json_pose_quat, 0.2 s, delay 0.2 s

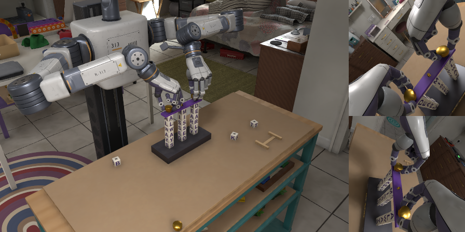R 477 -66 1016, 0 -1 -100, 53 85 -1, 20, tips 15 28 124, 24 62 125, 6 63 125, -10 40 62, -21 40 56. L 479 62 1016, -1 1 -100, -93 37 1, 20, tips 16 -28 123, 24 -64 125, 6 -63 125, -10 -40 64, -21 -39 57. Base. Camera 1189 -668 1564, -63 56 -53, 67 74 -1
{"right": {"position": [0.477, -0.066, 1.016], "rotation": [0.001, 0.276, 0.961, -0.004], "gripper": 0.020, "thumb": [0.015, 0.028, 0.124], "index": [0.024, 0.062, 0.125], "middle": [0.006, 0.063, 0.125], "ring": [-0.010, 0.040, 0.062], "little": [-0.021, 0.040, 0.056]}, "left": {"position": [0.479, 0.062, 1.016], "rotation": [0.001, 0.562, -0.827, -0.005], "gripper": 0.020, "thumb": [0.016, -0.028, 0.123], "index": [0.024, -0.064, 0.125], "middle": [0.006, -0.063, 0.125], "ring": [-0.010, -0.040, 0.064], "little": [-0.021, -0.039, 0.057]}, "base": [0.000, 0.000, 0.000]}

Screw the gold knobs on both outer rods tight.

{"right": {"rotation": [0.000, 0.627, 0.779, -0.004], "gripper": 0.004, "thumb": [0.017, 0.048, 0.118], "index": [0.022, 0.051, 0.122], "middle": [0.005, 0.053, 0.121], "ring": [-0.010, 0.041, 0.058], "little": [-0.021, 0.040, 0.053]}, "left": {"position": [0.478, 0.061, 1.016], "rotation": [0.001, 0.199, -0.980, -0.003], "gripper": 0.005, "thumb": [0.017, -0.045, 0.118], "index": [0.022, -0.053, 0.122], "middle": [0.005, -0.052, 0.121], "ring": [-0.010, -0.040, 0.059], "little": [-0.021, -0.040, 0.054]}}
